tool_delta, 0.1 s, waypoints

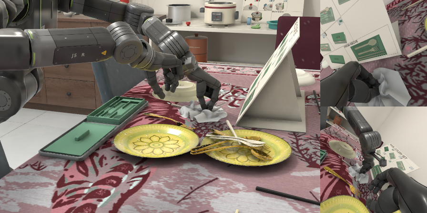R 11 310 1048, 22 94 26, 60 -34 72, 18, tips 15 30 124, 24 63 125, 6 63 125, -10 40 66, -21 39 59. L 141 428 1237, -1 100 0, -97 0 -23, 0, tips 15 -40 125, 24 -49 125, 3 -46 125, -10 -43 56, -22 -42 51. Base. Camera 1197, 0 32 95, 100 1 0

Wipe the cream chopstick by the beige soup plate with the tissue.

R500500500500500500501t500500500m501500500r500500499l499500499 L527482502500501501500t502479492i497508497m502507496r500500500l501500499 B500500500
